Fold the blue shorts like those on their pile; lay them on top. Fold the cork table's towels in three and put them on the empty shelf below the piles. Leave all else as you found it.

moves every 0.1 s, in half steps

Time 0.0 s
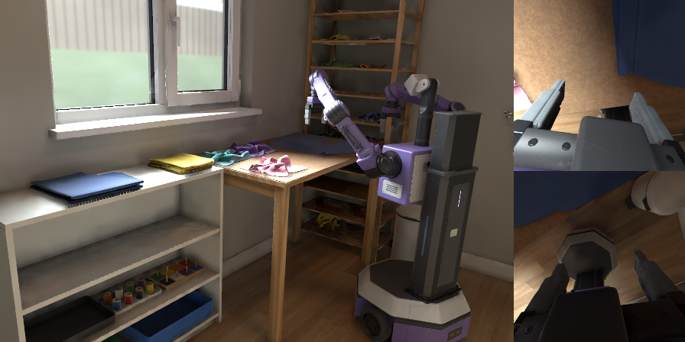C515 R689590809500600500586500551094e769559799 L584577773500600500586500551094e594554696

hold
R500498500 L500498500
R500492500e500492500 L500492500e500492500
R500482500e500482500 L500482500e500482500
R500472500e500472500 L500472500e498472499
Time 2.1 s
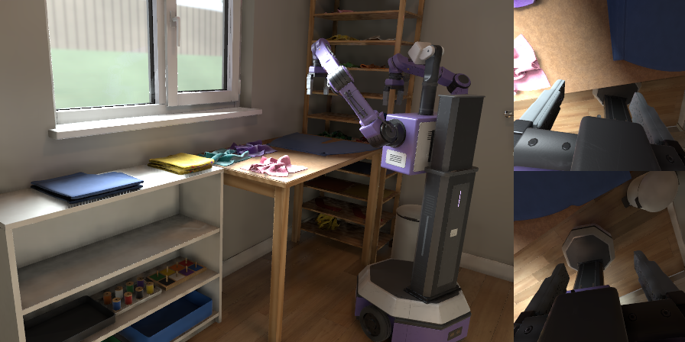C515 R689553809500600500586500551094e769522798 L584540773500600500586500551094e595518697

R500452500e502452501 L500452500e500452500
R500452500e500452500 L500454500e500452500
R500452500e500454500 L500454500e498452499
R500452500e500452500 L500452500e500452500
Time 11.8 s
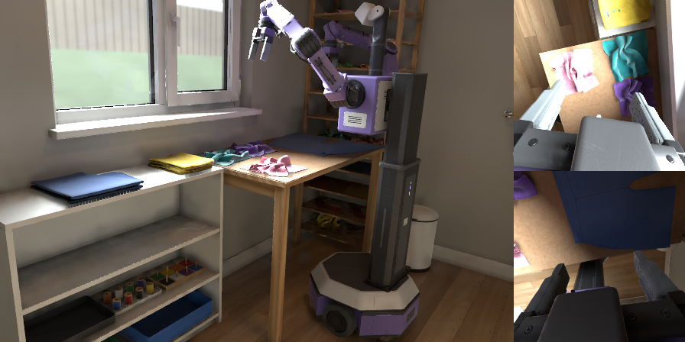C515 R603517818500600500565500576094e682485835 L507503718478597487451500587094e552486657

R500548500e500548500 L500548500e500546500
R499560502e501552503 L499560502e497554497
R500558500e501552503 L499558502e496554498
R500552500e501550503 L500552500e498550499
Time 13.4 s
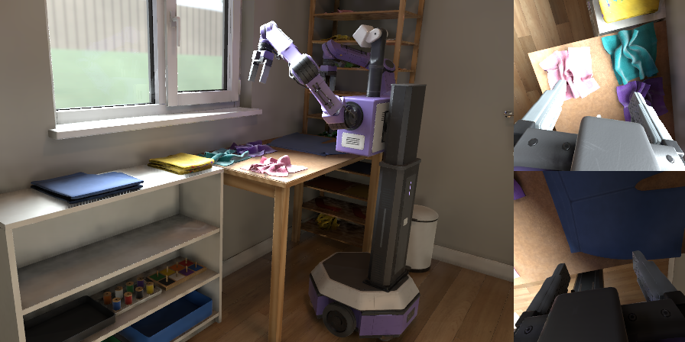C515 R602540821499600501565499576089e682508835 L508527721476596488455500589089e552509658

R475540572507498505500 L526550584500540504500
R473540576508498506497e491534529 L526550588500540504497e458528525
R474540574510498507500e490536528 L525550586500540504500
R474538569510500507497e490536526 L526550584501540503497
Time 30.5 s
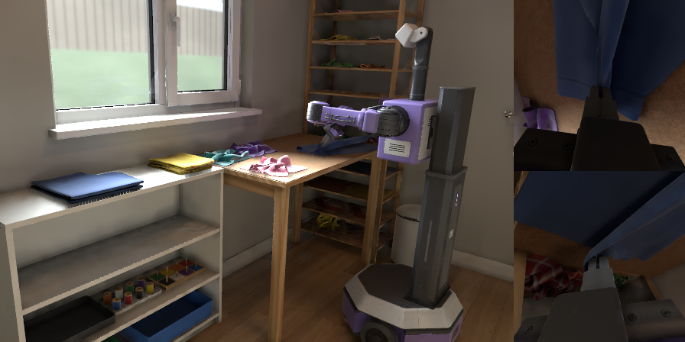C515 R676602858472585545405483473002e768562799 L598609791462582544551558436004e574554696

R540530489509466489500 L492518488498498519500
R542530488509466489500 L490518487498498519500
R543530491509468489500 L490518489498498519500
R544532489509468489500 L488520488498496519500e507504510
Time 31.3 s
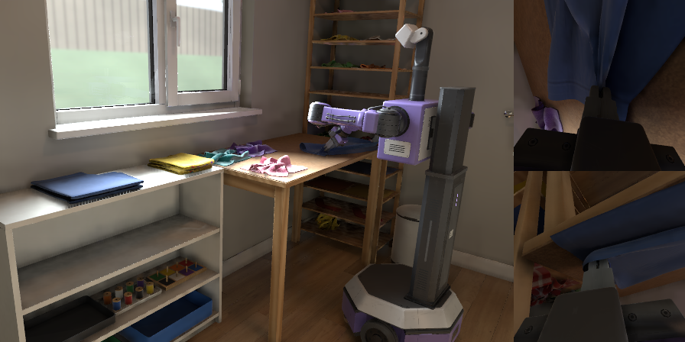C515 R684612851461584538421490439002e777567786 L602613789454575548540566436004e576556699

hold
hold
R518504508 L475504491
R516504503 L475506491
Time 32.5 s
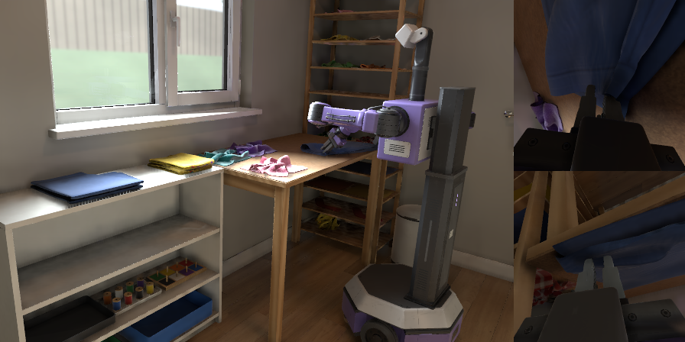C515 R684613848463584539421494439014e777567785 L599615788450574545540566436014e576556699

R498500499
R498500499500500500510 L499502497500500500511
hold
L502508495
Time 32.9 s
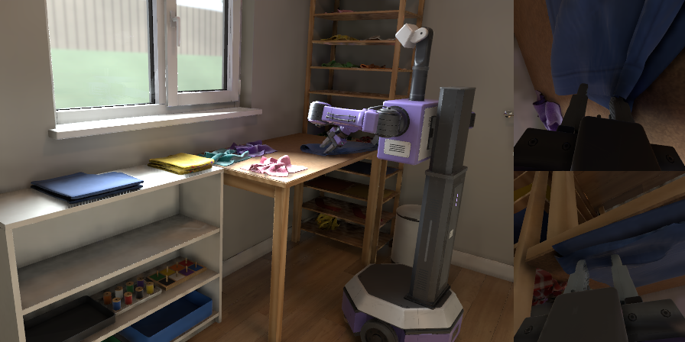C515 R684614848464584539421494439034e777567785 L599614788449573545540567437033e576555699

R507496494 L512506488
R511494490 L522506479
R517492486 L529504474
R518494484 L532502473e503498503
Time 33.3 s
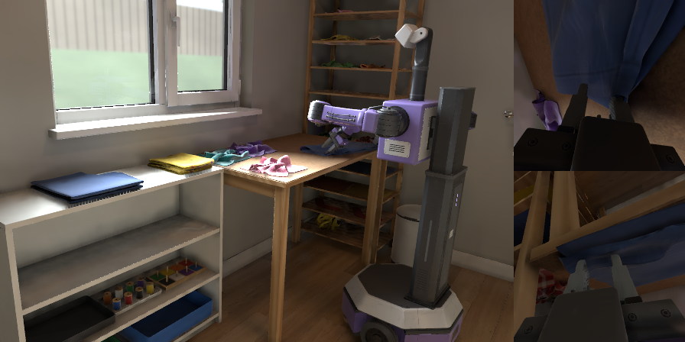C515 R686613846464584539421494439034e779568782 L601614785449573545540567437034e576554699

R518494484 L532502473496500498500e503498503
R518494484 L533500475e506498507
R519492487 L531500474e503492503
R517488486501500498507 L531494474499500497507e505490504
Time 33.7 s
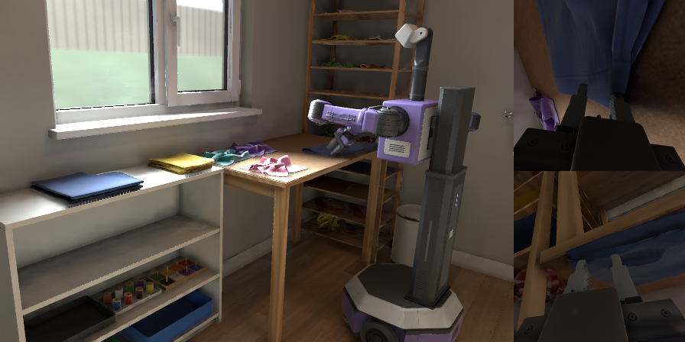C515 R689612844464584539421494439034e781568777 L607614781449574545540566436034e576553699

R508470486496504494500 L523474477494494489500e501480498
R498450486492508488506 L511450485489488480507e497474492
R489434486488510484500 L503434488485486474500e495466487
R487432485488510484507 L500432489484484471506e497464488
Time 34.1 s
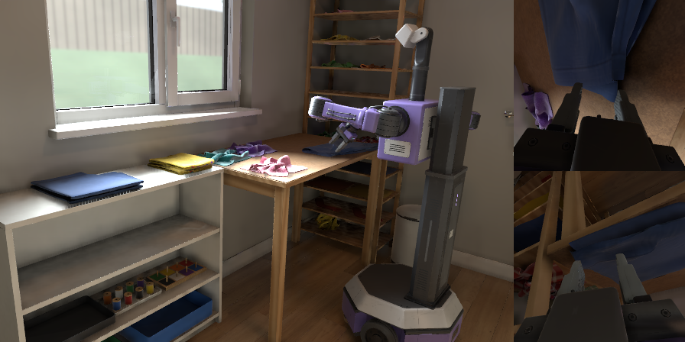C515 R690604841470588537418497443047e780566781 L610606778455581538550558436048e576549698

R489430486488510484500 L500430489484484471500e496462485
R490434487489510484500 L502434490487484475500e499466488
R492456492491508490500 L503454493490490483500
hold
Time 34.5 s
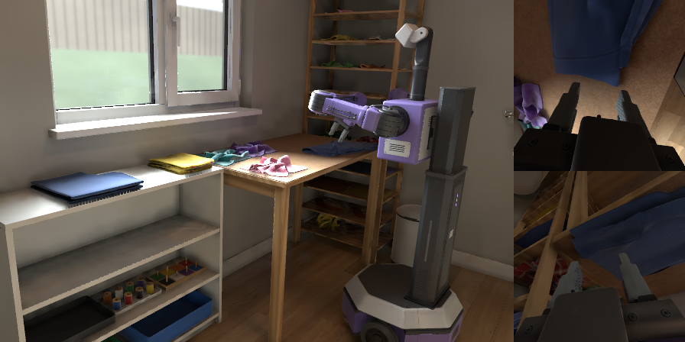C515 R688592839481593533415501448054e774561790 L610594776466590527564543437054e576543696

hold
hold
hold
R497504507500514500486 L501504503500500496492
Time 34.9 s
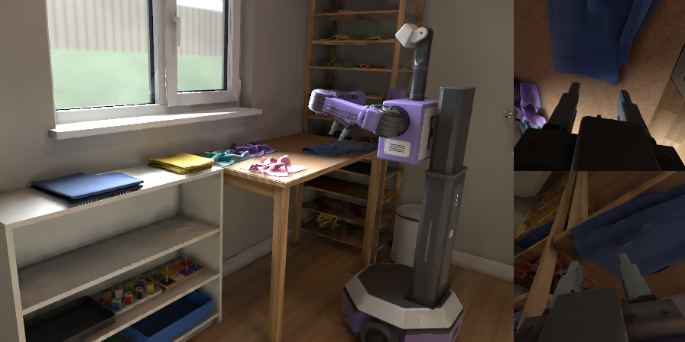C515 R688592839481593532414501448054e774561791 L611594776467591526565542437054e576542696

R494510513500528500500 L502510505499500488500
R492514518500538500500 L503512508498500486500
R492516518501540503500 L503512508498500486500
R492516518501540503500 L504512506498500486500
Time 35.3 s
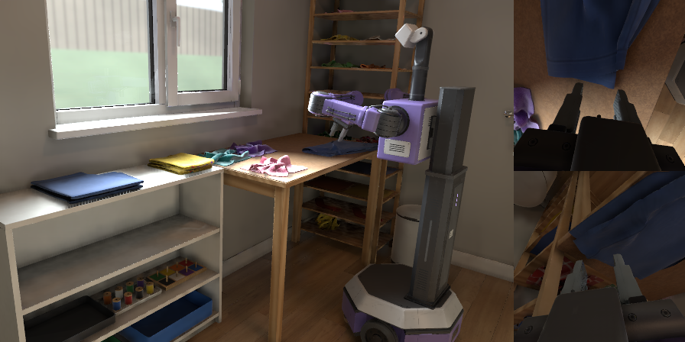C515 R687594841488593535406500467040e771559795 L611596777474593525568536436046e575545696

R494516519501540503500 L504512506496498485500
R492516518502540501500 L504512506496500485500
R492514518502540501500 L505512509496500485500
R492514518502540501500 L506512507498500486500
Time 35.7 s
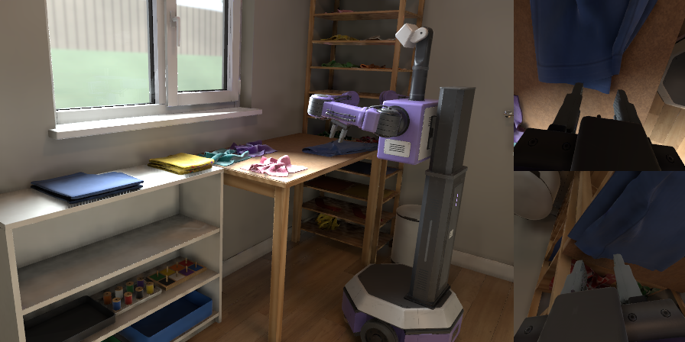C515 R685597845497593538400499493040e767558800 L612598778483596523571528436046e575548696

R492514518501540503500 L506512507498500486500
R492516518501540503500 L504512506498500486500
R492516518499540502500 L503512508498500486500e500524504
R492514518499540502500 L503512508497498488500e499524502
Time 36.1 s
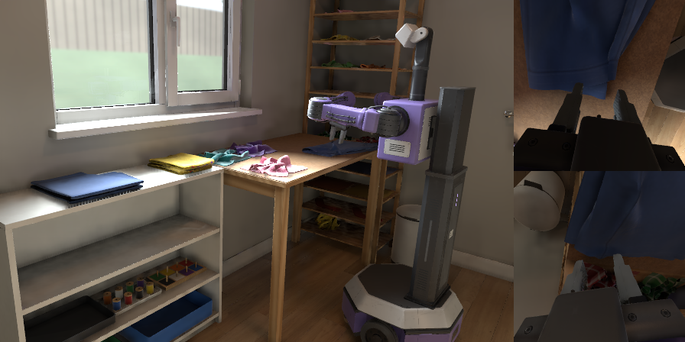C515 R684600848505592538402498519040e761557805 L613600780492597521574520435046e574551696

R492514518501540503500 L506512507496500485500
R492514518502540501500 L506512507496500485500
R492516518502540501500 L506512507498500486500
R492516518499540502500 L504512506498498486500
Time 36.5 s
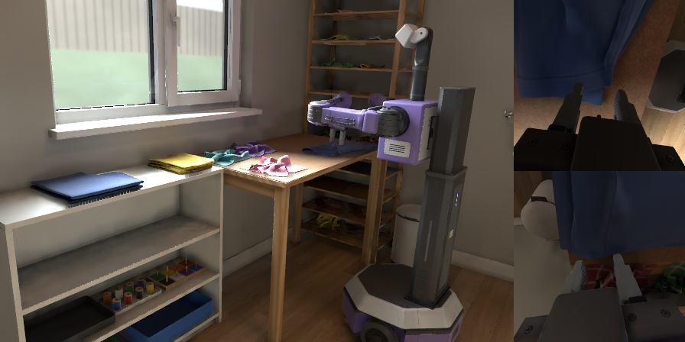C515 R682603852514592535410497544040e755557810 L614603781501598518575512435046e574555697

R493514516501538503500 L504510506497500488500
R495508511502526501500 L503506503498500490500
L501502503
R500500500500502500500
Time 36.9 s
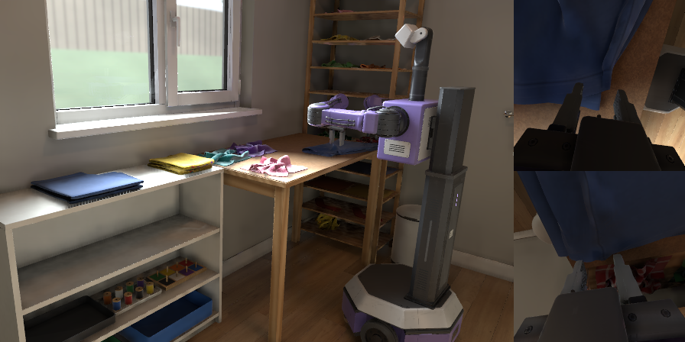C515 R681605854520592533420496559040e751557812 L614604782507598517576506435046e575557697

hold
hold
R504510506498500499500 L502512501497500501494
R506522511498502499500 L504524502496500500500
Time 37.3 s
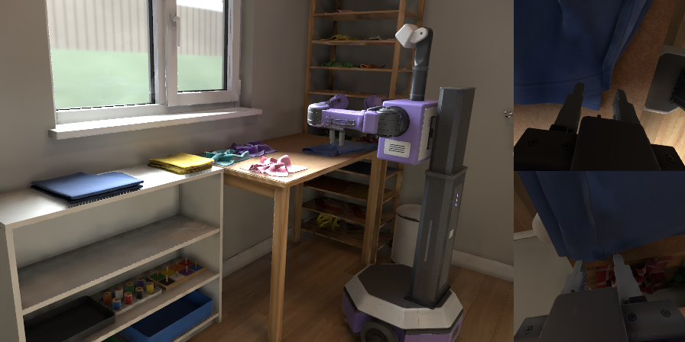C515 R681605855520593532419496559040e751557812 L614604782507598517576506435040e575557697

R507532514496504500500 L507534503
R505532513 L507534503496500498500e506520507
R505532513496502500500 L507534503496500498500e509524510
R508532512496502498500 L505532502495500498500
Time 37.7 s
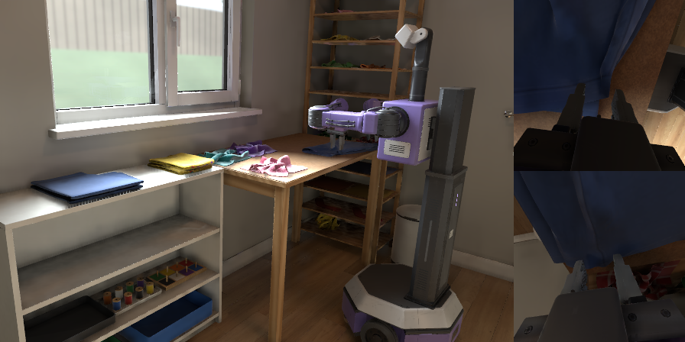C515 R683611857520593530421498561040e750558813 L615611783508599514576503435040e576560699

R508530512496504498500 L505532502
R506530511496504500500 L506532501496500498500
R503520508497502501500 L504520502
hold
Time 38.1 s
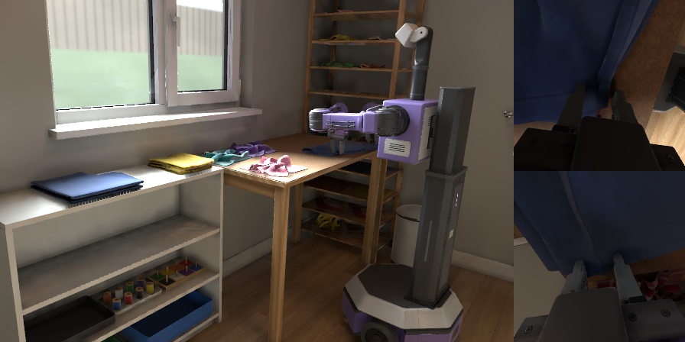C515 R684616859521594527422500563040e749558813 L616616783509599511576501435040e577562700

L500502500
R500498500500500500492 L501500498500500500493
hold
hold
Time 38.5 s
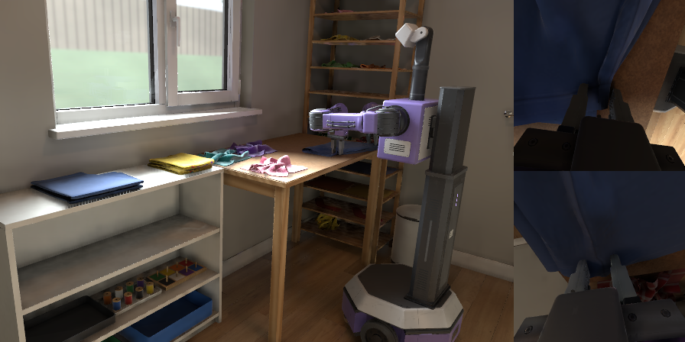C515 R684616860521594527422500562032e749558813 L616617783509599511576501435033e577563700

hold
R500500500500500500493 L500500500500500500492
hold
hold
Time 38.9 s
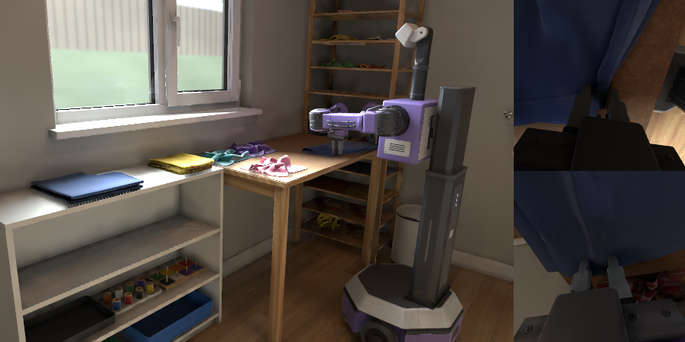C515 R684616860521594527422500562025e749558813 L616617783509599511576501435025e577563700

hold
R501500498500500500493 L498500499500500500493
hold
R500500500500500500493 L500500500500500500493
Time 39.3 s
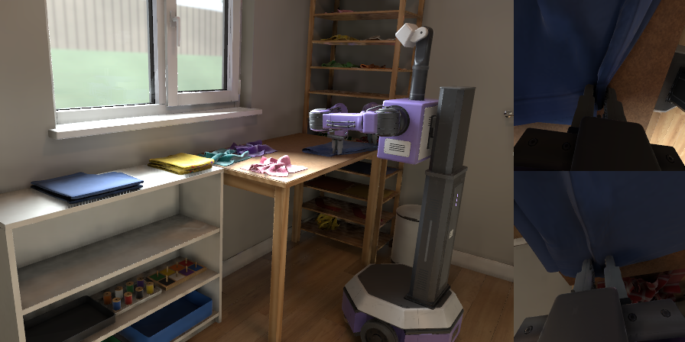C515 R684617859521594527422500562011e750558813 L616617783509599511576501435011e577563700

hold
R500500500500500500494 L500500500500500500494
R500500500500500500494 L500500500500500500494
hold
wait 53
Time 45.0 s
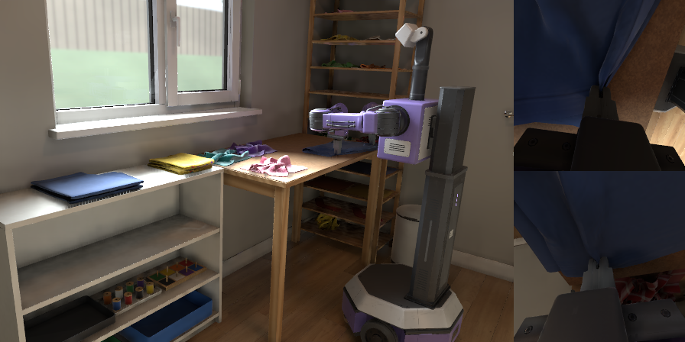C515 R684617860521594527422500562003e749558813 L616616783509599511576501435004e577562701

R494480499503500503500 L490486498504500502500
R487460499506502507500 L481472498507500503500e485494480
R483446499509502509500 L477460498512500503500
R483446499508502508500 L477458498514500504500
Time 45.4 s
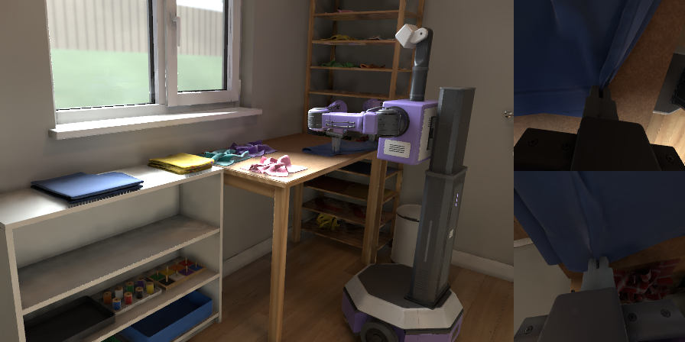C515 R682610859518594530423494563003e750558813 L613611783507598516576505435004e575561698

R482446501507502510500 L477458498514500504500
R481446503507502510500 L474460499512500503500
R473438508508502508500 L469458506512500503500e490490487
R462428516506502507500 L463454514509502504500e493492490
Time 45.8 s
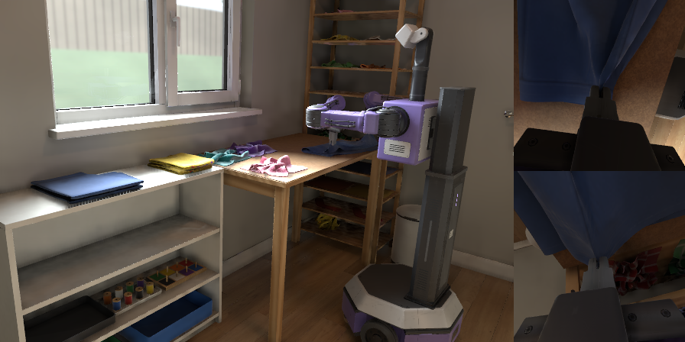C515 R677599860513593534424487564003e750556813 L608603784505597524576512436004e572558694

R454424521506502507500 L458454521509502504500
R455424524505502509500 L455454522510502502500
R455424524507502510500e456490520 L457452523512504503500
R455422522506502507500e455488517 L458452521512504503500
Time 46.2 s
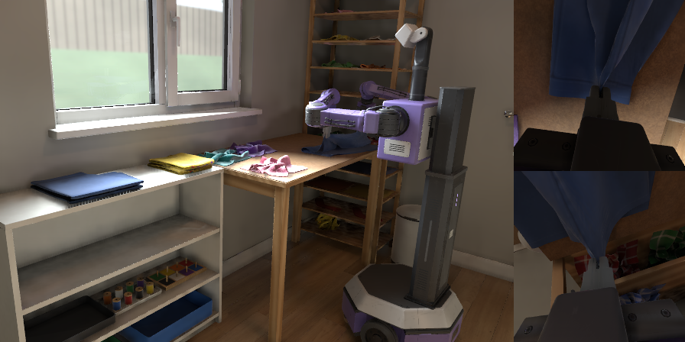C515 R669584865508593537426481564003e742553816 L600595788504595530574518435004e572556693

R455424522506502507500 L458452521511504505500
R455424524506502507500 L457454523511502505500
R453432527506502507500 L459460523509504504500e502494501
R453438532504502506500 L461468524507504503500e505500509
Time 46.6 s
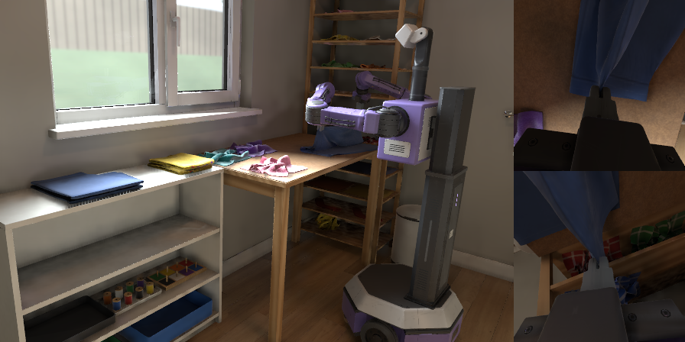C515 R660571869505592539427476564003e733550819 L592587792502593536572524435004e572554692

R451444535504504506500 L461474524505504502500
R451446535505504504500 L462476527505502502500
R451448535505504504500 L462476527507502503500
R451446535505502504500 L462474527507504503500
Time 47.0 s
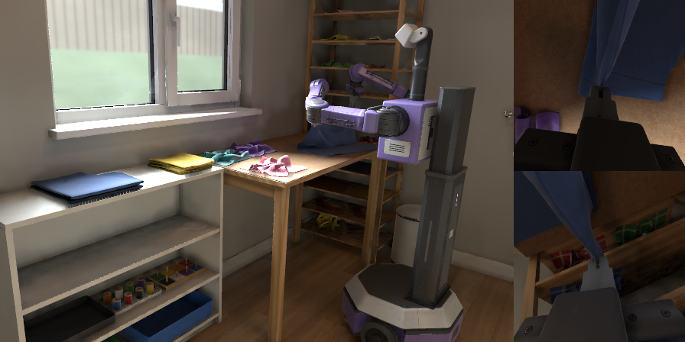C515 R651561876504591541430474566003e721545821 L585582797501592539570527434004e573553694

R451446535504502506500 L462474527508504501500
R455450533505502504500 L463476523506504501500e510496517
R471464522 L476484515504502502500e508500512
hold
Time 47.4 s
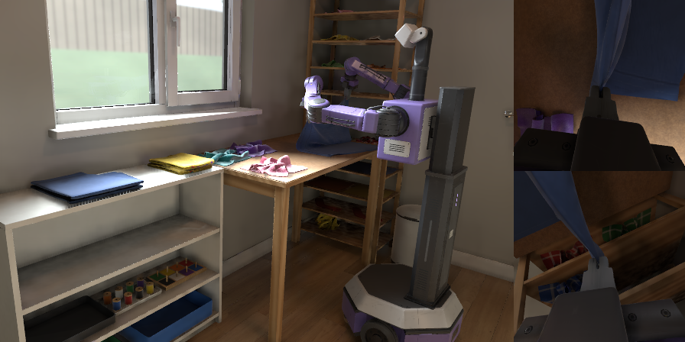C515 R644553881502591542431471566003e708539820 L579579801502591542569529434004e575552697

hold
R502500501501500503500 L502498501
hold
hold
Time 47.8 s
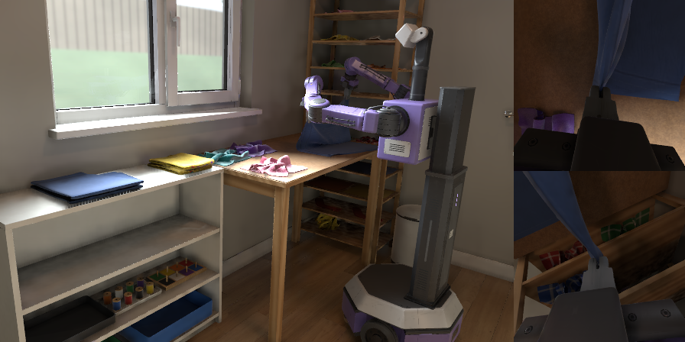C515 R644553881501591542431470566003e708539820 L579579801501591542569530434004e575552697

hold
hold
hold
hold
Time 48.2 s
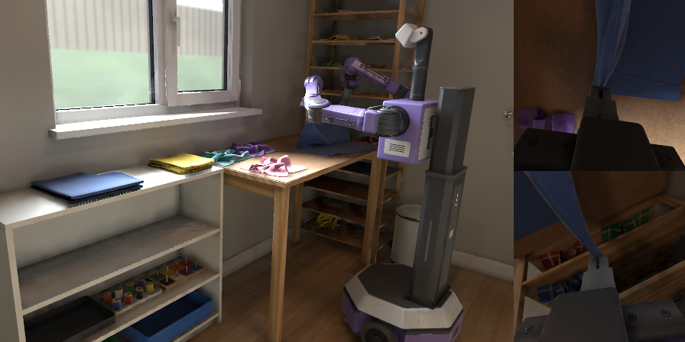C515 R644553881501591542431470566003e708539820 L579579801501591542569530434004e575552697

hold
hold
hold
hold
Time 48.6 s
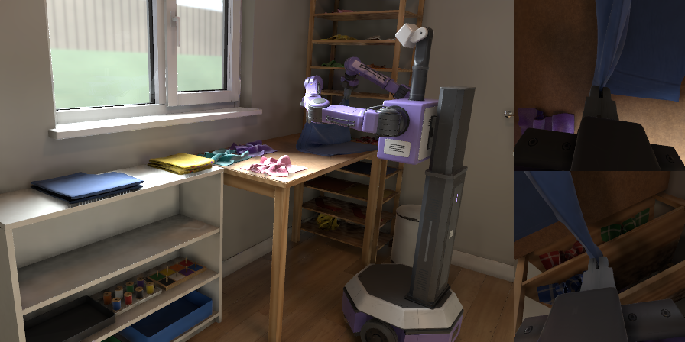C515 R644553881501591542431470566003e708539820 L579579801501591542569530434004e575552697

hold
hold
hold
hold
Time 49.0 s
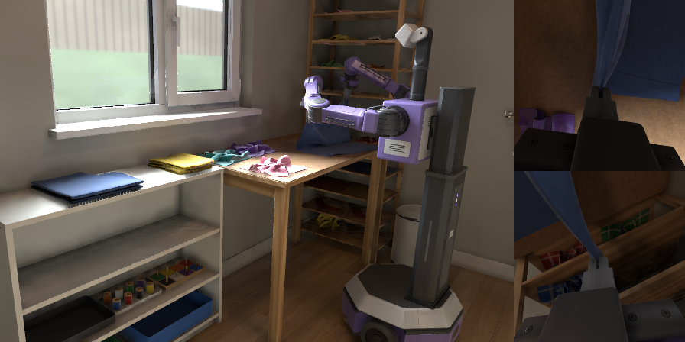C515 R644553881501591542431470566003e708539820 L579579801501591542569530434004e575552697

hold
hold
hold
hold
hold
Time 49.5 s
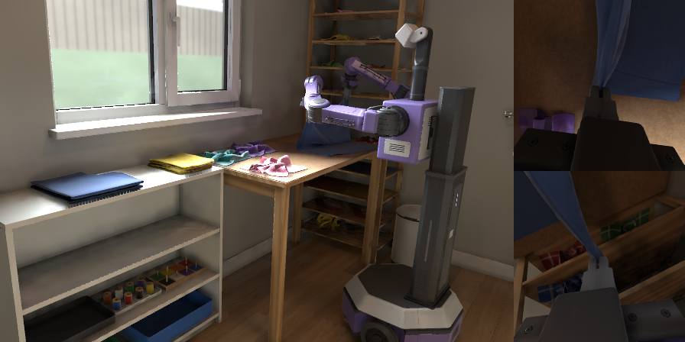C515 R644553881501591542431470566003e708539820 L579579801501591542569530434004e575552697

hold
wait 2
R491490505504500502500 L497498501
R484482512505498504500e481500498 L495498502
R477476516506498507500 L491496505
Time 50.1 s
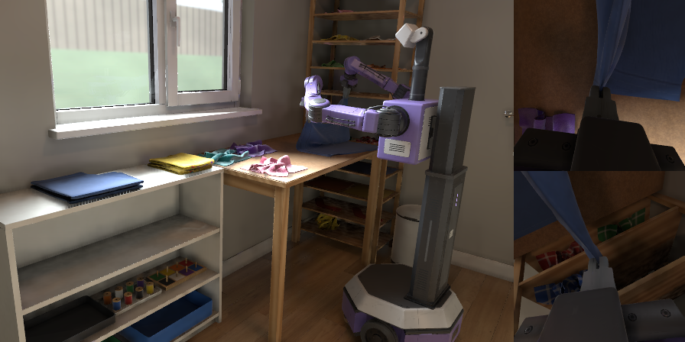C515 R642551883499590544431468565003e707539819 L579578801501591542569530434004e575552697

R479478517506498507500 L491496505
R479478517508500508500 L491496505
R479476517508500508500 L493496506
R477476516508498508500 L491496505
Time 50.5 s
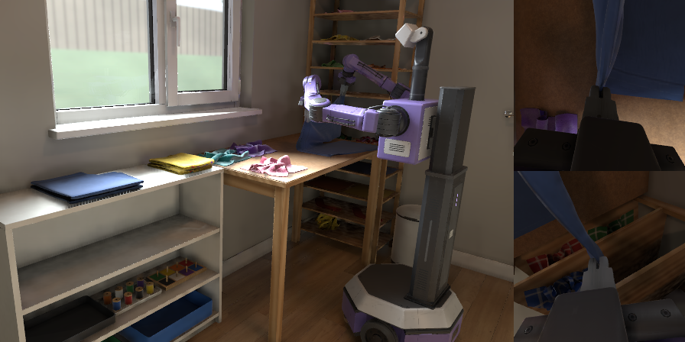C515 R638547886495588547433462564003e703538819 L577578802501591542569530434004e576552698

R480478515506498507500 L491496505
R486486511
hold
R498496499502500501500
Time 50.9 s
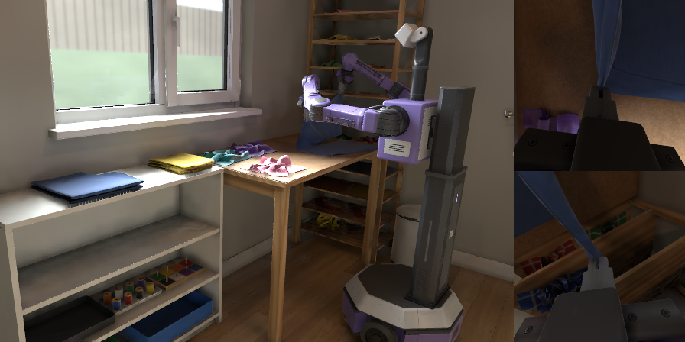C515 R636545888493587549433459562003e700536817 L576578803501591542569530434004e576551699

hold
hold
hold
hold
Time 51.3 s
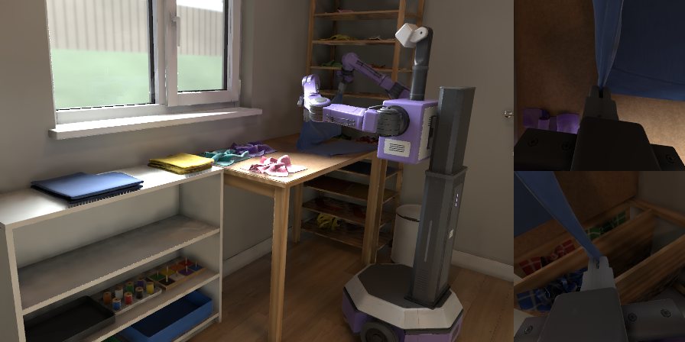C515 R635545888493587549433459562003e700536818 L576578803501591542569530434004e576551699

hold
hold
hold
hold
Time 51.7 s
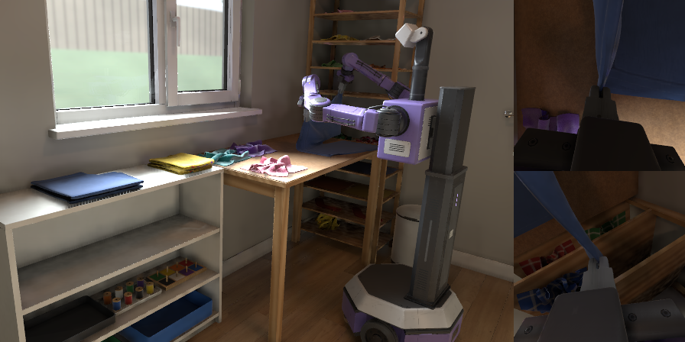C515 R635545888493587549433459562003e700536818 L576578803501591542569530434004e576551699

hold
hold
hold
R510508493 L508504492502498501500
R517516486 L513510486501496503500
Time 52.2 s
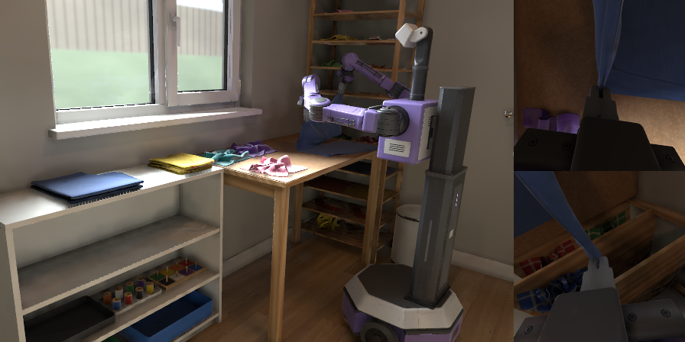C515 R636545888493587549433459562003e701537818 L576578803501591543569530434004e576551699

R524522480 L519516482503496503500
R526522481 L520516480503496503500e484514477
R524522480 L520516480503496503500e486512483
R524524480e541524507 L520516480500496504500e488512482
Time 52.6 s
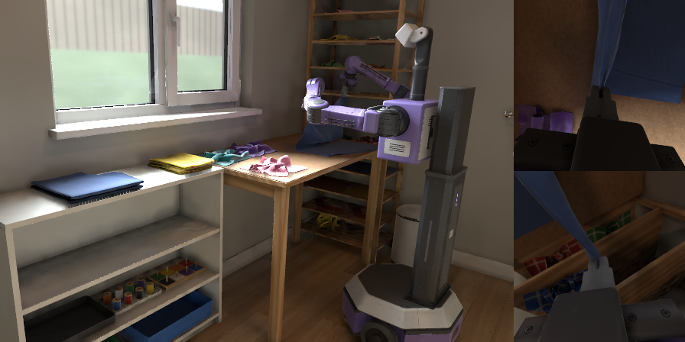C515 R640549884493587550433459562003e709540820 L580581799498590544570533437004e573553695

R528532475501498503500 L522522479502496505500
R536540472 L526528476503496508500
R540544470503496503500 L527530475502496510500
R541546468 L527530475502496510500
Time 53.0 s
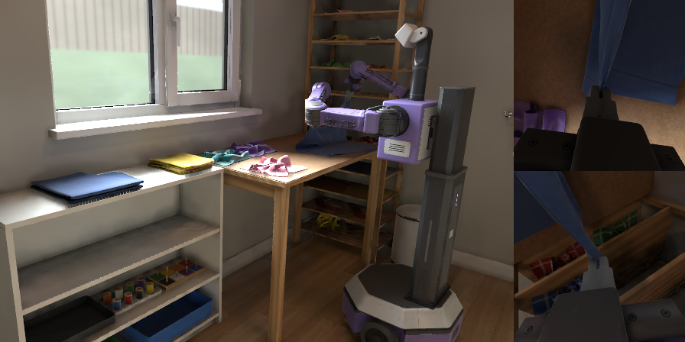C515 R646556879491586551433457561003e721545821 L585586795492589545570537439004e571555691

R541548468504496502500 L527532475502494510500
R540548470 L526532476502494510500e491512485
R542550470504496502500 L526532476502494510500
R542548469503496503500 L526532476502496510500
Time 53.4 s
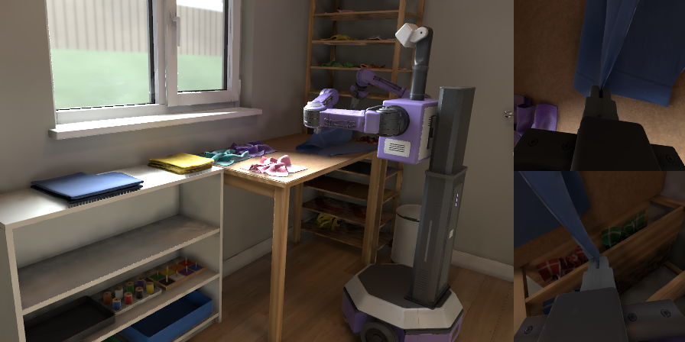C515 R654565874489584553432455558003e734550819 L589592791485587546570543442004e569557688

R544554465504496506500 L526532476504496511500
R545558463506496507500 L524532476505496513500
R548562462508496508500 L521532477507494514500
R548562460508496508500e552514473 L523532477507494514500e498514495
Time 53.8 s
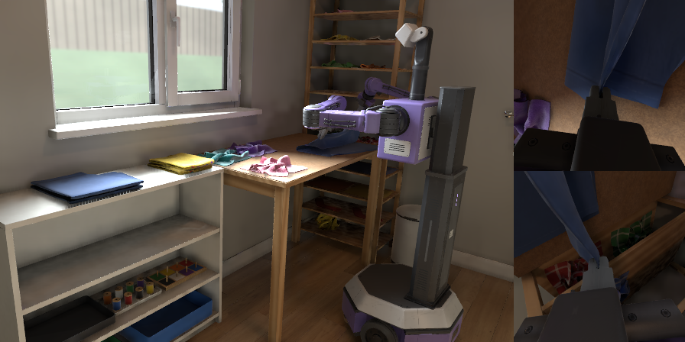C515 R662576867483581556433449554003e749554813 L594598787477584549568550446004e568558686

R548562460507496510500 L522532479507494514500
R548564460507494510500 L522532479507494514500
R550564461509494510500 L522532479507494514500
R549562463507494510500 L523532477507494514500
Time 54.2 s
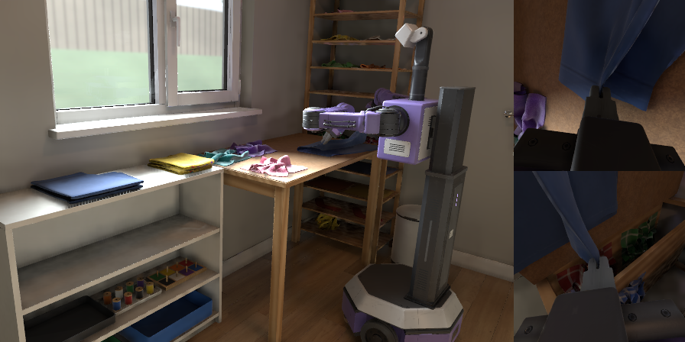C515 R672588860477577559435443549003e764557803 L598604783467579551565558451004e568560686

R547560464506494511500 L520528480507496514500
R544558465506494511500 L515524485506496511500
R542556464507494514500 L512522488506496511500e505512509
R542556464507494514500e549498419 L512522488506494511500e505518509
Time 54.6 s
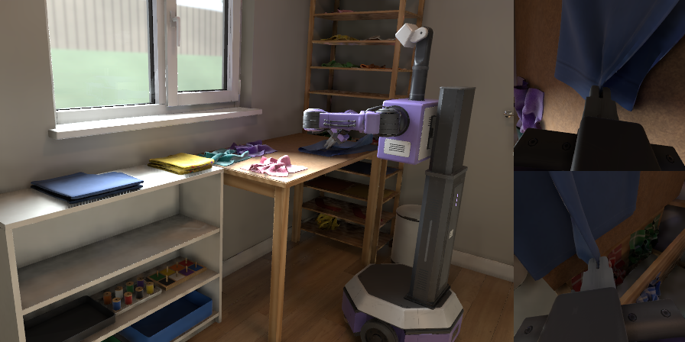C515 R680599853469573561438436544003e775558789 L601609780460574553561565455004e569561687

R542556464505494513500 L515522487508496512500e505516509
R541554466505492513500 L515520487508496512500e508512512
R541556466507492514500 L515520487506496511500
R541552468507494514500 L512518488507494510500
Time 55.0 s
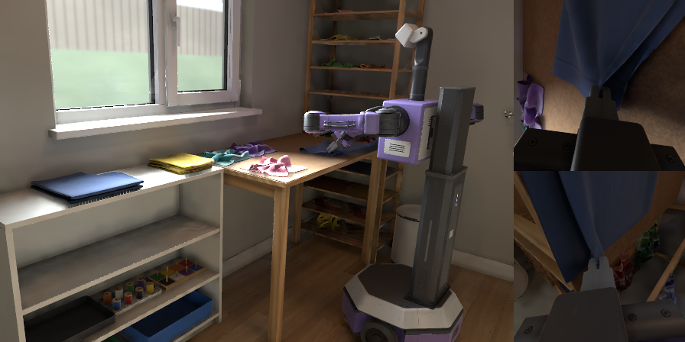C515 R688609847460567563442429539003e783558774 L604613778453568555557572460004e570564689

R528536475 L508512492
R512516488500498504500
hold
hold
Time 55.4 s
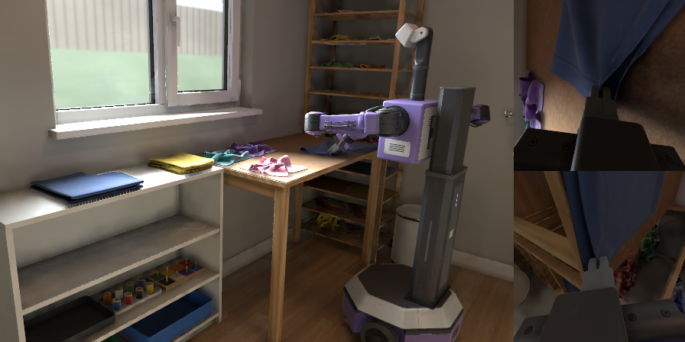C515 R691614844456564563444426537003e785558767 L605614777450566556556574463004e571565690

hold
hold
R500498500500500500512 L500500500500500500511
hold
